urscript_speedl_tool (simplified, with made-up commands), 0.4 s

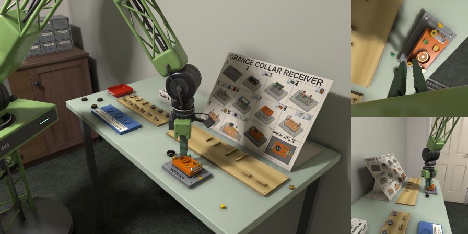R 20 550 809, 0 100 0, -11 0 -99, 16. Camera 1410, -1 46 89, 100 1 0

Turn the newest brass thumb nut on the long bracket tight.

speedl(in_tool([0.000, 0.000, -0.010, 0.00, 0.00, -0.37]), a=5)
rq_move(217)
